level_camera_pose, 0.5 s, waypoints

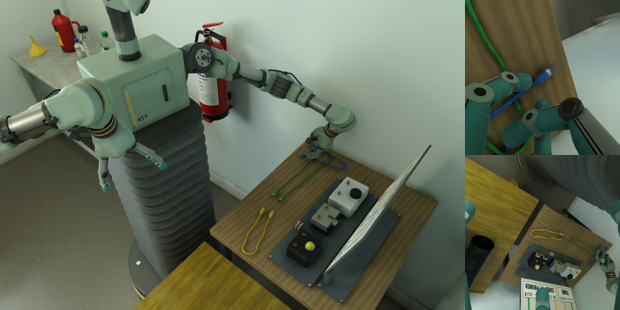R -279 613 628, 8 96 26, 61 -25 75, 142, tips 0 -82 147, 71 41 147, -71 41 147. L 276 1044 1111, -42 87 25, -75 -49 44, 32, tips 0 -29 102, 19 -11 147, -18 -10 147. Base. Camera 1890, -3 69 72, 100 4 0
R430653407508596526561475575142t500500500i500500500m500500500 L569761528458587525425451544032t500500500i500500500m500500500 B500500500

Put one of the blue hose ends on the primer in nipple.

L566768531458587525425451545031i499500499
